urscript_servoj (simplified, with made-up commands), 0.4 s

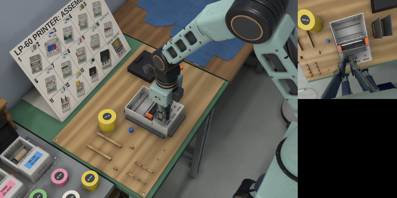R joints -16 33 -19 118 20 32 -17, 454 -1 73, 0 0 -100, -1 -100 0, 14. Torso joints 399. Base. Camera 120 628 1093, 32 -52 -79, -85 -53 0
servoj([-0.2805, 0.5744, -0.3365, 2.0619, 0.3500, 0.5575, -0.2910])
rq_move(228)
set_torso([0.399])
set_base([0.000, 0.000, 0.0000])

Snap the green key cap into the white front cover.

servoj([-0.2793, 0.5771, -0.3350, 2.0612, 0.3508, 0.5561, -0.2916])
rq_move(201)
